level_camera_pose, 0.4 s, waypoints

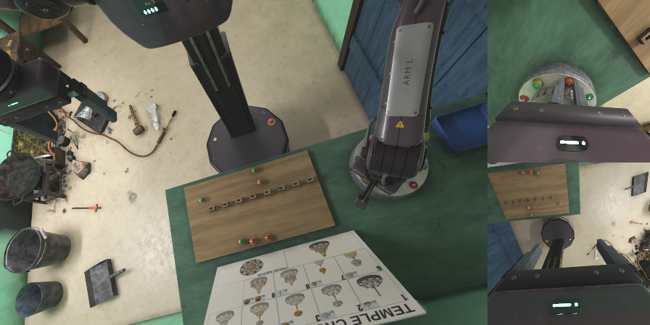R -359 322 199, 0 100 0, -97 0 -24, 110. L 221 718 173, 10 99 11, -76 0 65, 16. Base. Camera 778, -18 93 32, 98 19 0
R410580300500600500403500476110 L555679293510599511424500565016 B500500500

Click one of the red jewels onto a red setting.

R411581299500600500403500476110 L555679293509599511424500565000
